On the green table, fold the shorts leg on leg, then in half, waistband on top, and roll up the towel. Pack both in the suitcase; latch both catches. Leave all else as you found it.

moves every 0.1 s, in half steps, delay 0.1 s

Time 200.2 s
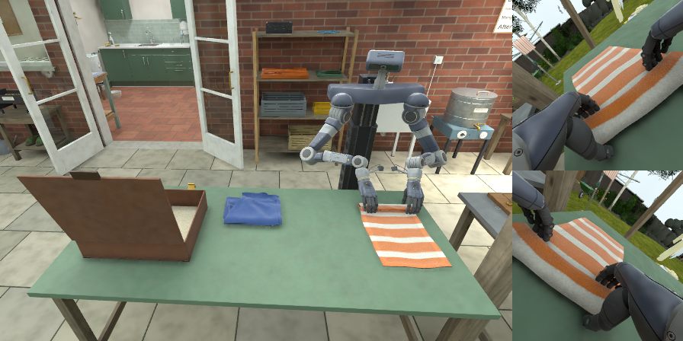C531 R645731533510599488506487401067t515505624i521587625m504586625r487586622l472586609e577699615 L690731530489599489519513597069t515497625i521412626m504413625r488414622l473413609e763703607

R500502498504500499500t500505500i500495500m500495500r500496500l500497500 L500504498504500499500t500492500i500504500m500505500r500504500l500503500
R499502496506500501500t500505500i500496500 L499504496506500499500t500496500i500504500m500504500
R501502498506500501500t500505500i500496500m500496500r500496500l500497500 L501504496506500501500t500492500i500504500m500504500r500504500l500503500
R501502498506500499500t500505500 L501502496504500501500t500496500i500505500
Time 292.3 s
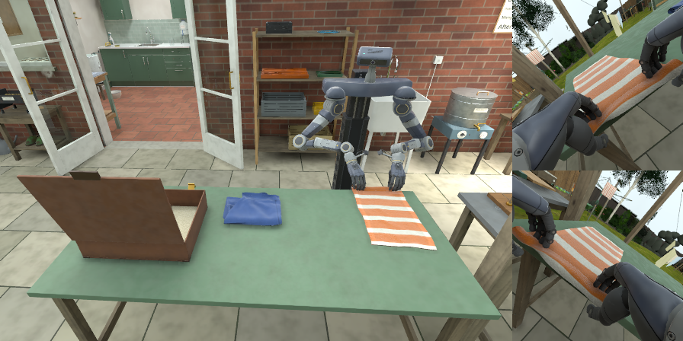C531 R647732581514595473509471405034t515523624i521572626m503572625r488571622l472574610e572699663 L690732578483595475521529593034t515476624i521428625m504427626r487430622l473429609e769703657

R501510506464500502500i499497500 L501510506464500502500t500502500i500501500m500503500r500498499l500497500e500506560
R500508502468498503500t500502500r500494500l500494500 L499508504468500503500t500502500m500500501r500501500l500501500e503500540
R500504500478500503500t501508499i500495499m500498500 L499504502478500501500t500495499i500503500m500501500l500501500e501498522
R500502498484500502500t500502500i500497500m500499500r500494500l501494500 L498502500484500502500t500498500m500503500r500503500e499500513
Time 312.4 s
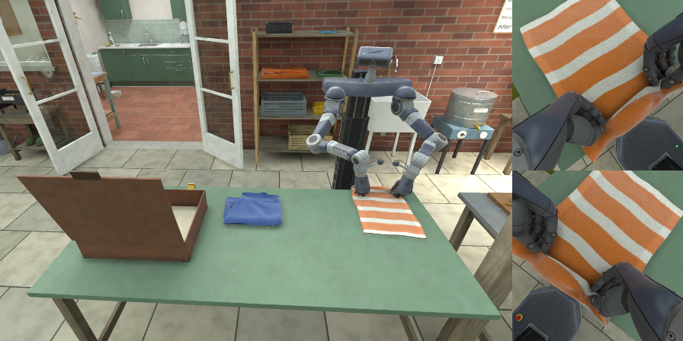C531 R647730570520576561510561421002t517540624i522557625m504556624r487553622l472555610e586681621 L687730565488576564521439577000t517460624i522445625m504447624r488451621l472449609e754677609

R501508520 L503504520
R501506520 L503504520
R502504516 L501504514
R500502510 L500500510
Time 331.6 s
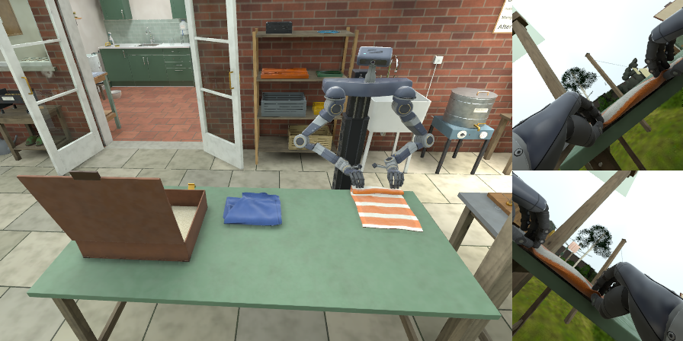C531 R647732579510556418512417445002t517544621i521560624m504561624r487559622l473560610e575703676 L692731576479558422520581555000t516452619i521444624m504443623r488443622l473441609e774701666

Ri499487496l500498500 Lt501499500l500502500
Rt501512495i499488497m501495499 L500498500502500500500
Rt501509496i500490497r500498499l500498500 L500496500510498500500t500502501i499502499m500499501r500499500l500499500
Rt500507498i500492498m501497499 L502494501516498500500t500510504i500496501m500495502r500495500l500494500
Rt500504499i500494498m500498499r500498500l500498500 L500492502518500500500t499516504i500492501m500492502r500492499l500491500
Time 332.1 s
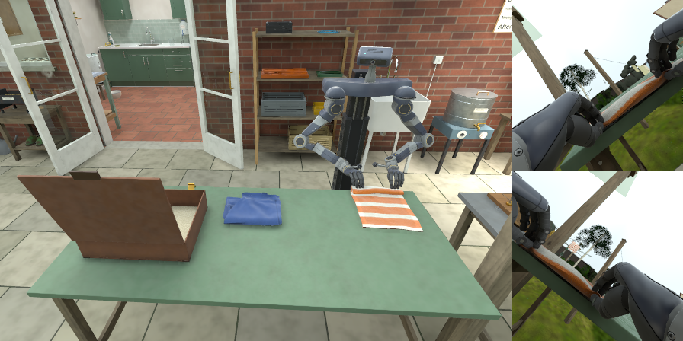C531 R647732579510556418512417445002t517542621i521559625m504560624r487557622l472558610e575703676 L691731576480563425519578560000t515454620i521444624m504443624r488444622l473442609e774701667

Rt499501500i500496499m500498500r500498500 L500492500520500497500l500493500
Rt499499501i500497499m500499500 L500490502520500497500t500512502i500493501m500494501r500493500l500494500
Rt499498501 L500490502518500500500t500506501m500497500r500496500
Rt499498501i500498500 L500498498514502499500t500505500i500496500m500496500r500495500l500496500
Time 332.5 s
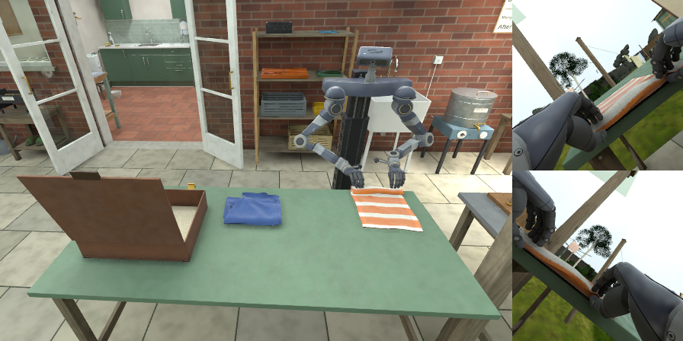C531 R647732579510556418512417445004t516540623i521558625m504559625r487556622l472556610e575703676 L692730577480573435520568571020t515471624i521435625m504435626r488435621l472433609e775701668

Rt499498500i500499500 L501504496510500500500r500497500
Rr500498500l500499500 L501506494508500500500t500504500i500496500m500496500r500496500l500496500
Rt500499500 L499506494508500500500t500502500i500498500m500498500r500498500l500498500
L499508496508500500500
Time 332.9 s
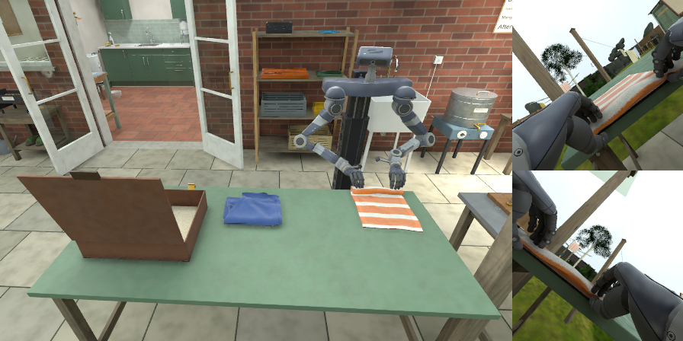C531 R647732579510556418512417445006t515537623i521557625m504559625r487555622l472556610e575703676 L692731576480579441521562576029t515475624i521431625m504431625r488430621l472429609e775700666

Rt500499501m500500501 L500510500508500498500
Ri500501500 L503508505500500498500
L502506510490500500500r500501500
L500506510488500501500i500501500m500501500
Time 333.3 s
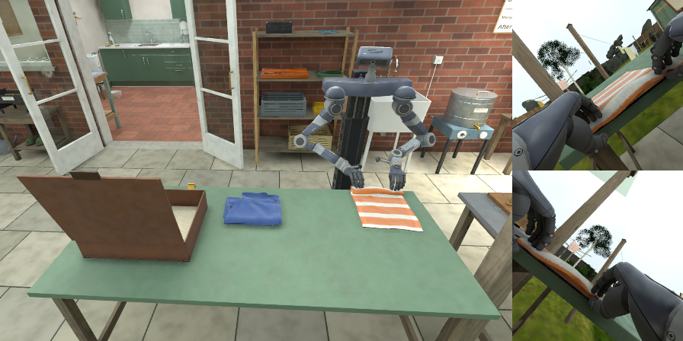C531 R647732579510556418512417445007t515536624i521558625m504559625r487555622l472555610e575703676 L692733576481580443521560577030t515475624i521430625m504430626r488429621l472428609e776700664

L500504510488500501500
Ri500499500 L500504510488500501500e501500504
L500504510486500501500t500498500i500503500m500504499r500503500l500502500e505496497
L499504506482500502500t501495499m500503499r500506500l500505500e500500498
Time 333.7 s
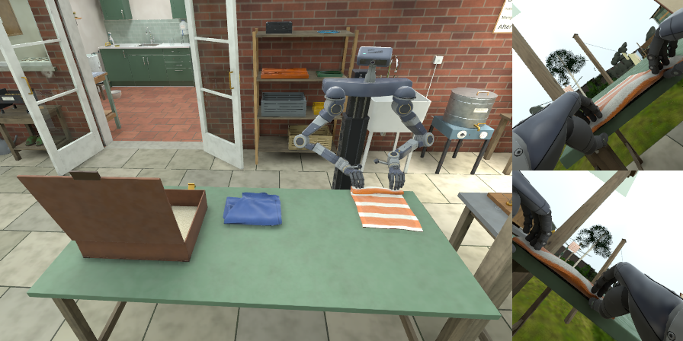C531 R647732579510556418512417445007t515536624i521558625m504559625r487555622l472555610e575703676 L692733577480574435521568571030t515475624i521431625m504429626r488430621l472428609e775700668

Rr501498499l500499500 L499504502478500503500t500497500i500503500m500504500r500503500l500503500
L498504500478500503500t500496499i500503499m500502499r500505500l500505500
L498502499478500501500t501489497i500507498m500504499r500504500
L498502499476500502500t500500501i500502500m500502500
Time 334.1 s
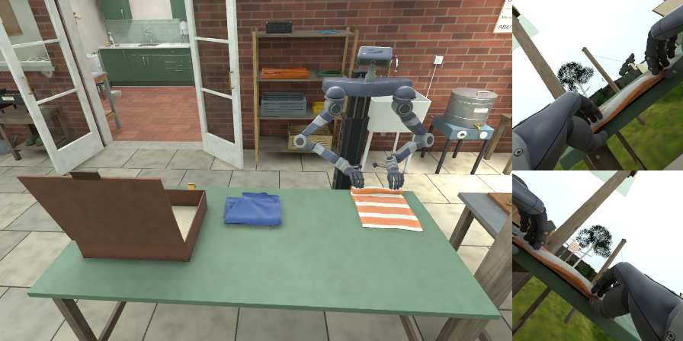C531 R647732579510556418512417445007t515536624i521557625m504559625r488554622l472555610e575703676 L692734577479562424519578559023t515471624i521434625m504432625r488435622l472433609e775701667

L498502500478500501500t500495499i500503500m500502500r500503500l500502500
L498498500t499504502i500500501m500502501
L498494500500500500500t500498501i500503500m500505500r500504500l500503500
L500492500506500501500i500504500
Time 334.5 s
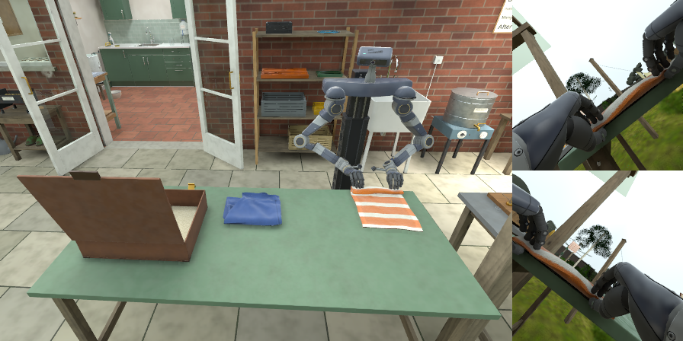C531 R647732579510556418512417445007t515536624i521557625m504559625r488554622l472554610e575703676 L692733576479552417519585549016t515467623i521437625m504435625r487437622l472436609e773702664

L500492500506500501500t500499500i500501500m500501500r500504500l500503500
Lt501490497i500505499m500503499r500504500l500504500
Lt502482494i499509497m500506498
Lt502481493i499510497r500503499
